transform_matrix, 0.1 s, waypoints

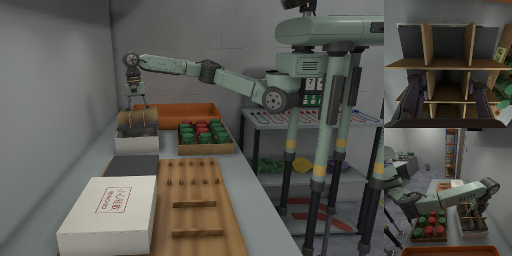R 814 -157 125, -9 7 -99, -99 -9 8, 59. Base. Camera 620 1063 440, -4 -95 -30, -100 4 -1
matrix: 0.088 -0.992 -0.087 0.814 -0.993 -0.094 0.071 -0.157 -0.079 0.081 -0.994 0.125; gripper: 0.059
base: 0.000 0.000 0.000

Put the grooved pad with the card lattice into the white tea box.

matrix: 0.088 -0.992 -0.087 0.816 -0.993 -0.094 0.071 -0.159 -0.079 0.081 -0.994 0.115; gripper: 0.051
